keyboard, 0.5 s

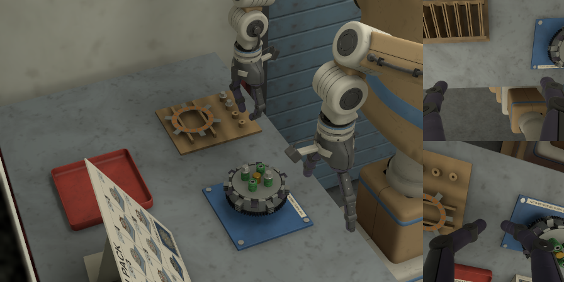R 54 984 1282, 0 100 1, 58 1 -81, 19, tips 0 -18 146, 0 18 147. L 182 879 892, 0 100 0, -39 0 92, 126, tips 0 75 146, 0 -74 147. Base. Camera 1128, -2 64 77, 100 3 0

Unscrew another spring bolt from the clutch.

R> d29 r9 s137 i1 e56 x1 L> s1
